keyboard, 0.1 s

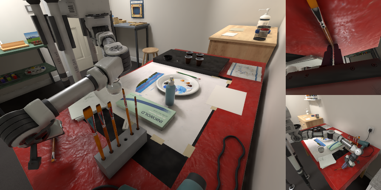R -357 401 338, -28 78 55, -89 0 -46, 6. Base. Camera 417, -2 56 83, 100 4 0

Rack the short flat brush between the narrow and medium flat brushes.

> d3 r13 k1 l1 x6
